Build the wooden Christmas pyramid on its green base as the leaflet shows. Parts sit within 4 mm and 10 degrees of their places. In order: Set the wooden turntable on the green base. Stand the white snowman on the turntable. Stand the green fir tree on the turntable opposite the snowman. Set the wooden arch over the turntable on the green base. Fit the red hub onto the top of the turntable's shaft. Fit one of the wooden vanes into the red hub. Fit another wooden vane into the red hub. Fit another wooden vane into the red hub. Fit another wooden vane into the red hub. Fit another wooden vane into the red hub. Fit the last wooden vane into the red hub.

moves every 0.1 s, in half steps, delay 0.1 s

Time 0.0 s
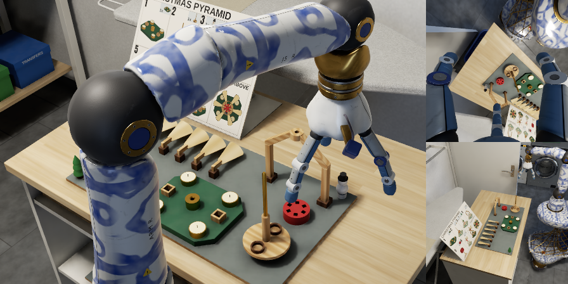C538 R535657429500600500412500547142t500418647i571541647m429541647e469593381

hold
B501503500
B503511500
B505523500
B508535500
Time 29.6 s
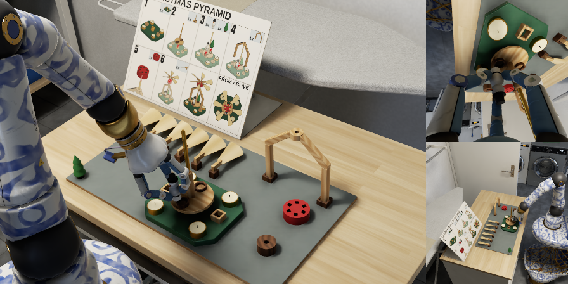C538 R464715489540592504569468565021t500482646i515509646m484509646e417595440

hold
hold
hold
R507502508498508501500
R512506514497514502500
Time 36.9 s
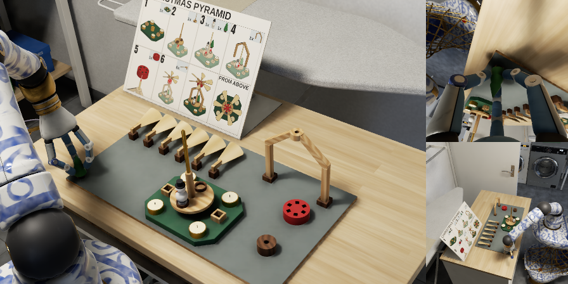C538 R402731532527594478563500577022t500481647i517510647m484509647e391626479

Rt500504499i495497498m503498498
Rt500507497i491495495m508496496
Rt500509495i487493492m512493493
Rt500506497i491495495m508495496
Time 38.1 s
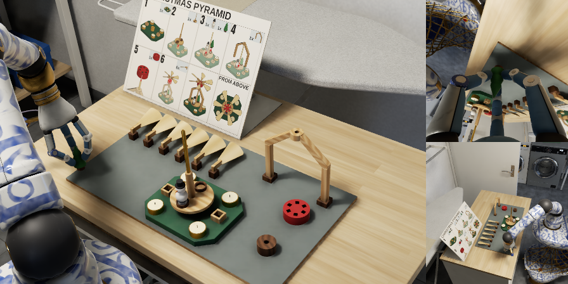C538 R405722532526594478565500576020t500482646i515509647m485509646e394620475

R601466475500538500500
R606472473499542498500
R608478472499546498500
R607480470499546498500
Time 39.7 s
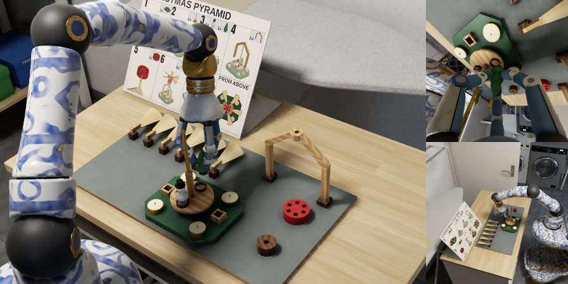C538 R479713507495594465599499485020t500482646i515509647m485509646e430618479

R500500500500502500500i491496495m506495497
hold
hold
hold
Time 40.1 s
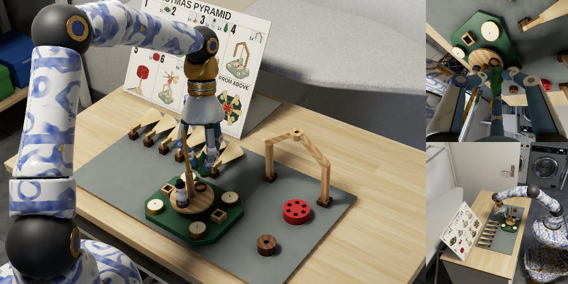C538 R479714507495594466599499484020t500482646i515509646m485508646e430618479

hold
hold
R491502491503500498500
R484508484508500498500
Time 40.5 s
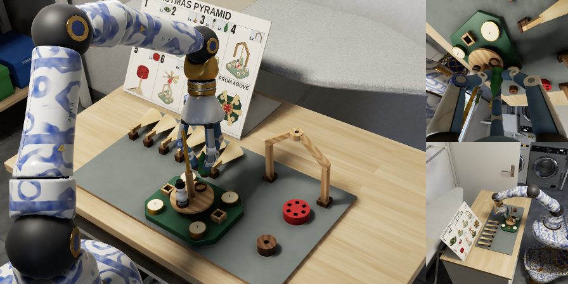C538 R479714507496594466599499484020t500482646i515509646m484508646e429617478

R483516482508500498500
R489522485505500497500
R493522492503500498500
R496520497i492495496m507497497
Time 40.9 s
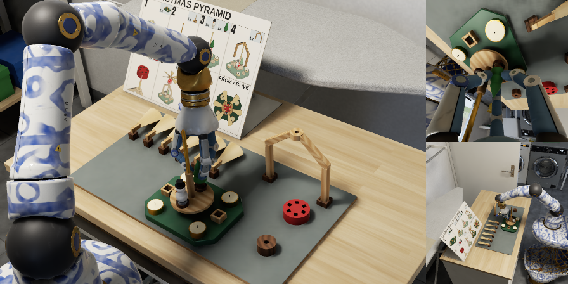C538 R476718504497595470599498484020t500482646i515509646m484508646e428615476

R500516500
R500512500
hold
hold
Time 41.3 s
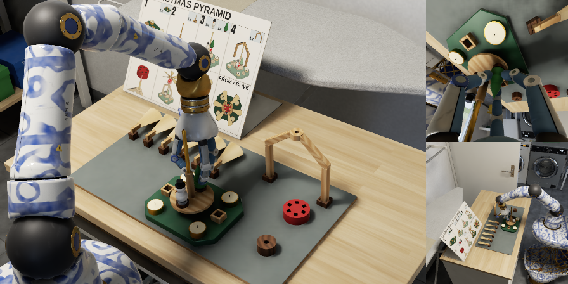C538 R476720504497596471599498484020t500482646i515509646m485509646e428615477

Rt500505498i493496497m505497498
R500500500t500502499i498499499m502499499
Rt500499500i501500500m499500500
R500498500t500498500i501501500m499501500
R501498502t500498500i502501500m498501500
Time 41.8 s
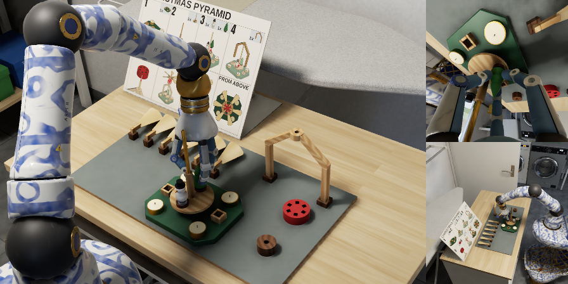C538 R476720504497596471599498484022t500481646i516510647m484509646e428615476

R501494502t500498500i502501500m498501500
R500486504t500495500i505503500m495503500
R499474507t500489500i510505500m491505500
R501462511t500487500i512507500m488507500
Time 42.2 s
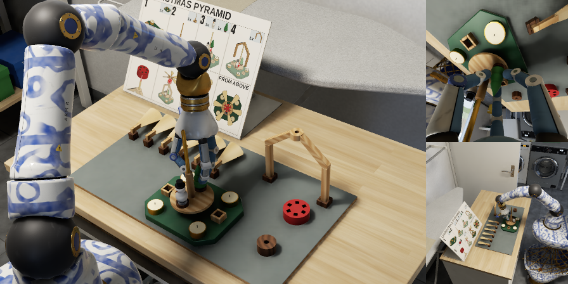C538 R476718504497596471599498484029t500477647i519511647m481511646e428615476

R503454514
R502452515
R505452513500502500500t500498500
R527448512504512500500
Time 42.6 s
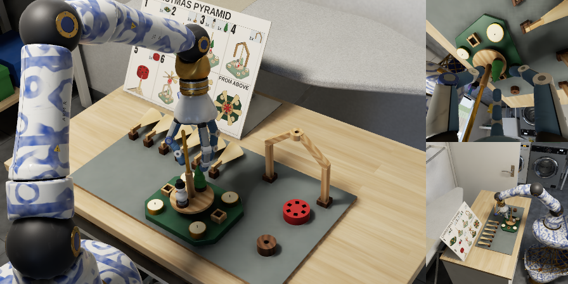C538 R477709507497596471599498484053t500466647i530517647m470517646e427613473

R553444509506526499500
R572450506510540497500
R582458502513550495500
R587462499515556494500
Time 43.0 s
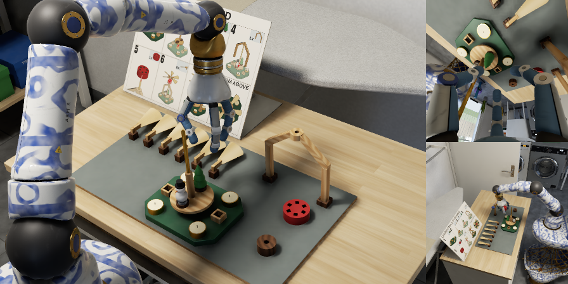C538 R488698509493597477593498463054t500465647i530518647m470518646e434613473

R590466497514556492500
R591472499513556490500
R591476499512556489500
R592480496511556487500
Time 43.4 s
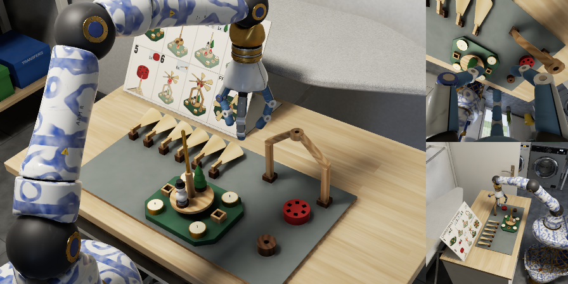C538 R507691510492599490570499429054t500465647i530518647m470518646e445617474

R589486496511552487500
R583496497509544488500
R570506498506534490500
R546514500503520494500
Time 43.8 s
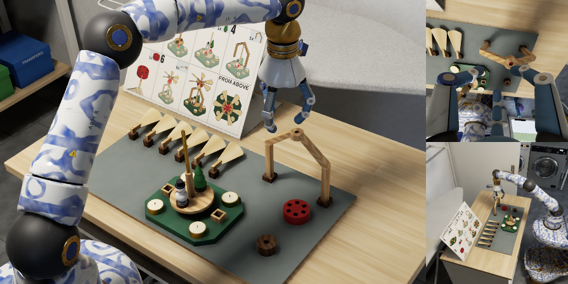C538 R525689509498600498541499409054t500465647i530518647m470518646e454623474

R523516501
R509510500
hold
hold
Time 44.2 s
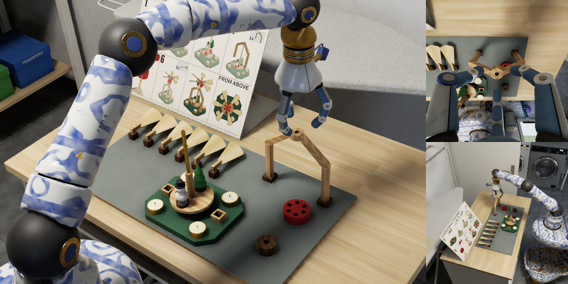C538 R530692509500600499536500407054t500465647i530518647m470518646e456625475

hold
R500500500
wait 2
R497518499t500505500i495497500m504498500
R496536497502500499500
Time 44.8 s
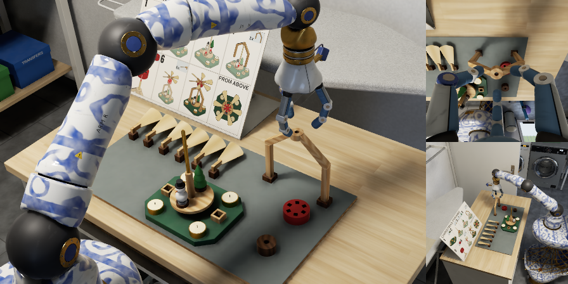C538 R530692509500600499536500407054t500465647i530518647m470518646e456625475

R497540499t500505500m504498500e491508512
R498532501t500505500i495497500m504497500
R500520500m504497500
Rt500503499i496498499m503498499
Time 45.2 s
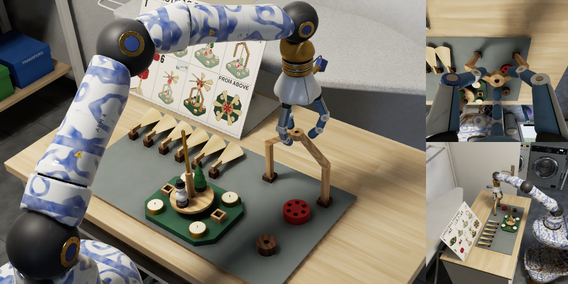C538 R529700509500600500536500407041t500472647i525514647m474515646e455626477

Rt500508498i490494496m509495497
Rt500501500i500499500m501500500
Rt500499501i502501501
Rt500500501i503502501m497502501
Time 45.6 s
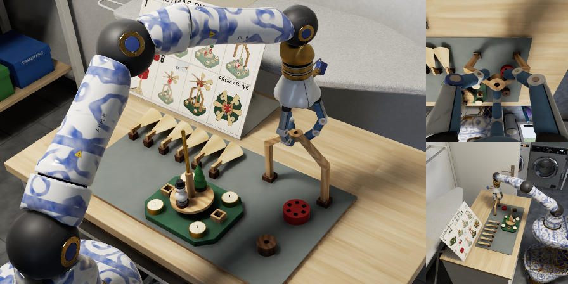C538 R529700509500600500536500407031t500476646i520511645m479512646e455626477

Rt500504501i501501501m498501501
Rt500505500
Rt500505500
Rt500503499i495498499m505497499
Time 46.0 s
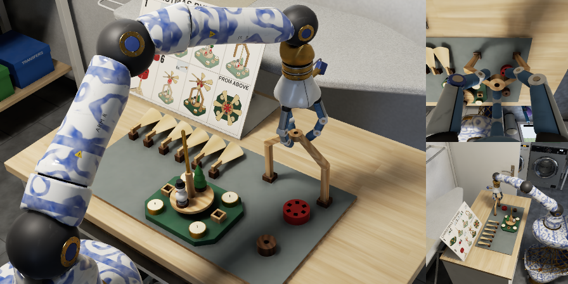C538 R529700509500600500536500407033t500479647i522512647m476514647e455626477

Rt500509496i487493495m513492495
Rt500502500i496498500m504498500
Rt500499501i497498501m499501501
Rt500503499i497499499m506496498
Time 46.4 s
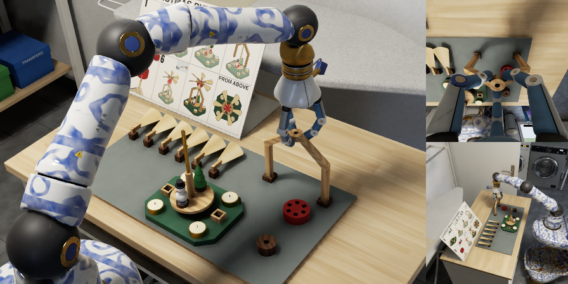C538 R529700509500600500536500407025t500482646i517509646m479513647e455626477

Rt500510495i489494494m515491493
Rt500516492i482491489m522487488
hold
Rt500513493i484492491
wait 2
R500486500
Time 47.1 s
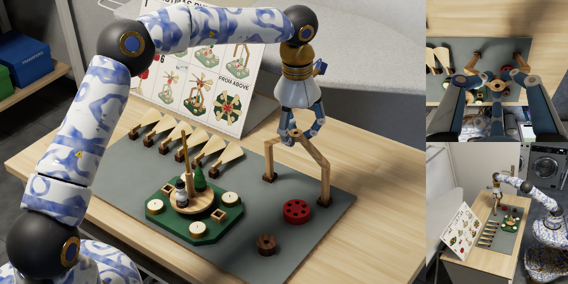C538 R529700509500600500536500407022t500484645i515508645m480512646e455626477

R500470500
R497454499
R493442499
R482422496
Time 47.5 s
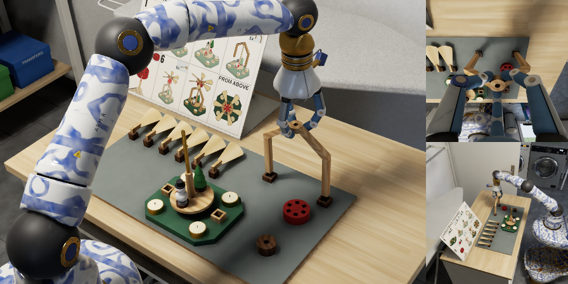C538 R528692509500600500536500407022t500484645i515508645m480512646e454624475

R469406494
R457400492t500512494i483493491m520487489
R449404492498500501500
R443406493
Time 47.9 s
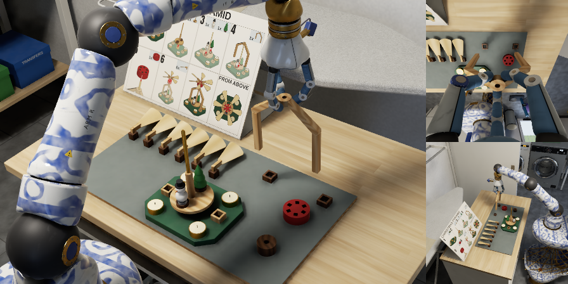C538 R520672508501600500536500407022t500484645i515508645m480512646e448615470

R438408491
R432414493
R424420492
R416432494497502502500
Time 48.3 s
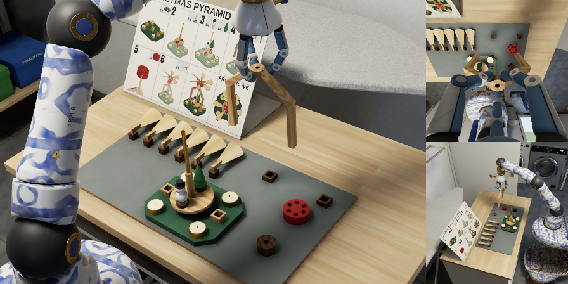C538 R507654506501600500536500407022t500484645i515508645m480512646e439607463

R406450496
R403486499
R406522500i483494490
R425560501e454478459
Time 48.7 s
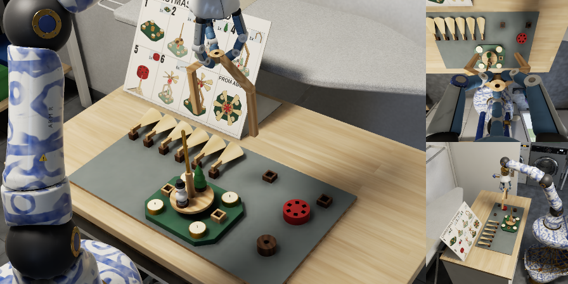C538 R487650505500600499535499406022t500484645i515508645m480512646e427600453

R447586500e468486472
R462600494499498503500
R469600485
R470584475
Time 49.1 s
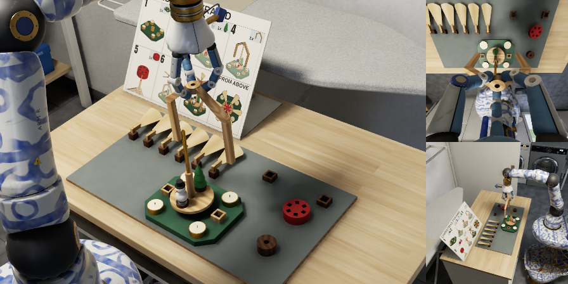C538 R478670504499600498536499407022t500484645i514508644m479511646e422597448

R472564470i484494491m521487488
R475538473
R483518478
R491506489
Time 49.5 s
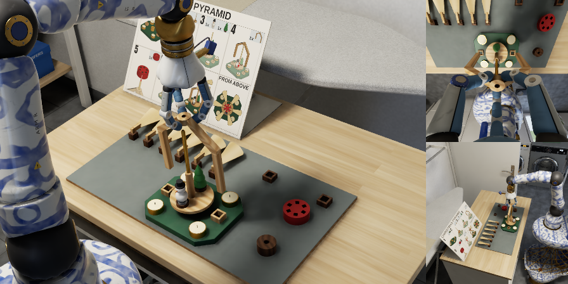C538 R473679499499600499536499407022t500484645i515508644m479511646e421595441

hold
hold
R500498500
hold
hold
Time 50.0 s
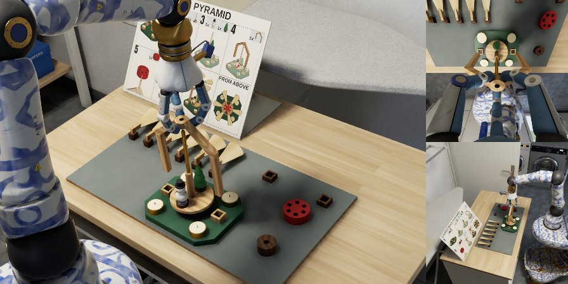C538 R472680498499600499536499407022t500484645i515508644m479511646e422595440

hold
Rt499512495i484495492m521488488
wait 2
R500502500
R500506500499502503500
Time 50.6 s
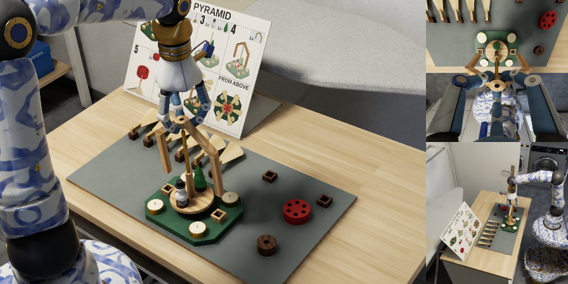C538 R472680498499600499536499407022t500484646i515509645m480512646e422595440

R501510502
R501510502499502503500
R500510500499500503500
R500512500499500503500
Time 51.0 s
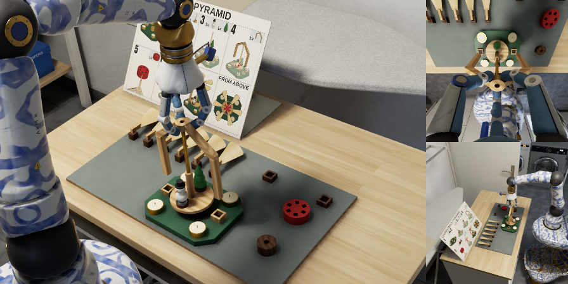C538 R472682498497600498535499406022t500484646i515509645m480512646e421596442

R501512502
R500510500
R500510500
R498510501
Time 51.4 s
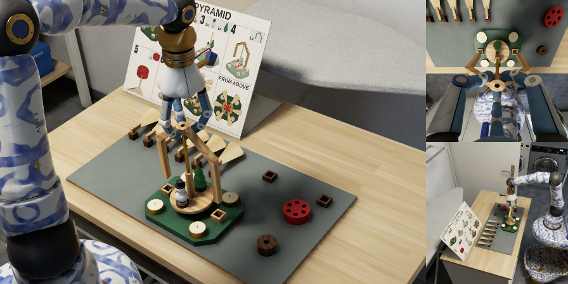C538 R472684498496600498535499406022t500484646i515509645m480512646e421596444

R498512501t499512494
R499512498
R501512497
R502510499
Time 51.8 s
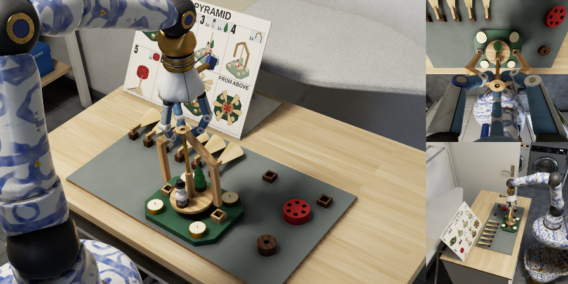C538 R472687498496600498535499406022t500484646i515509645m480512646e421597445

R500510500
R500510500t499512494i485495493m522488488
R502512499
R502512499t499512494
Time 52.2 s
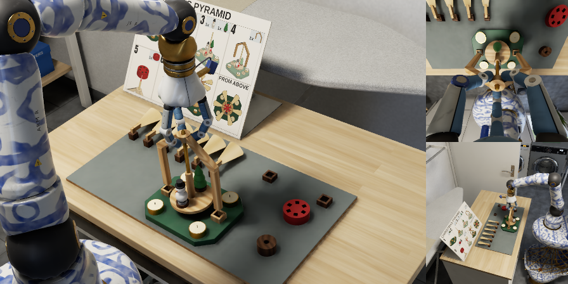C538 R472689498496600498535499406022t500484645i515509645m480512646e421597446

R499510498t499511494m522487487
R499510498
R500510500
R500512500t499511495m521487488
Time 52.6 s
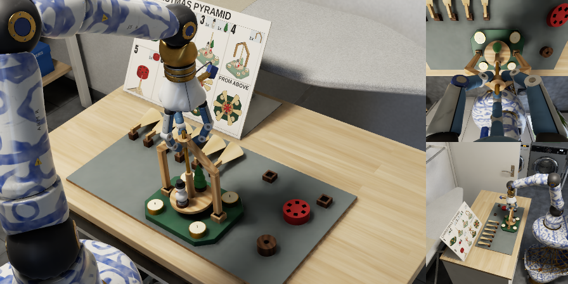C538 R472692498496600498535499406022t500484645i515509645m480512646e421597447

R500512500t499511495
R500512500t499511495
R500510500t499511494i484496492
R500510500t499511495
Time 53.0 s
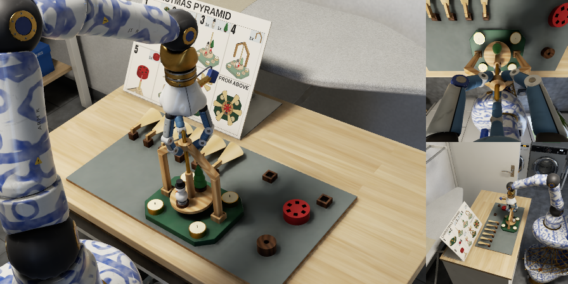C538 R472694498496600498535499406022t500484645i515509645m480512646e421598449

R500512500t499511495
R500512500t499511495i485496493
R500508500t499511495
Rt499511495
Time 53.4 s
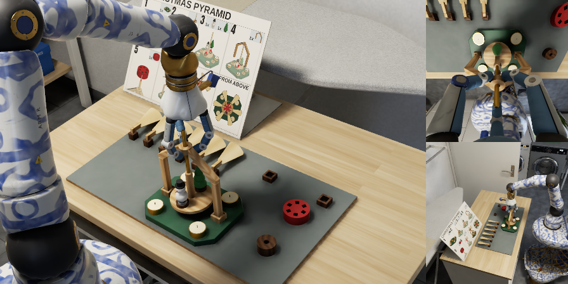C538 R472697498496600498535499406022t500484645i515509645m480512646e421598450

Rt499511495
R502502499t499511495
Rt499511495
Rt499506497i491498496m512493494
R500500500t500501500i499500500m501499500
Rt500499500i501500500m499500500
R500498500t500498500i502501500m499501500
R500492500t500498500i502501500m499501500
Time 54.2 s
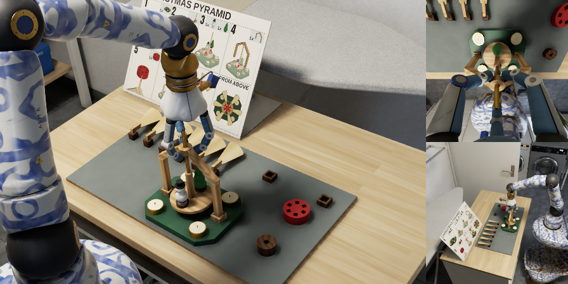C538 R472696498496600498535499406026t500482646i516509645m477513647e421598450

R500480500t500497500i502502500m499501500
R500466500t500490500i507505500m494504499
R500454500t500484501i513508501m489506500
R501450497t500481501i517510501m485508500
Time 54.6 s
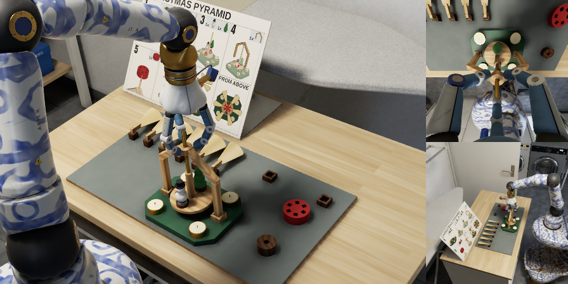C538 R472690498496600498535499406040t500473646i522513645m473516646e421597446

R500448500t500480500i518510501m483509500
R502450499t500481500i517510501m484509500
R504452500i512507500m490506500
R517468497500498500500m496503500
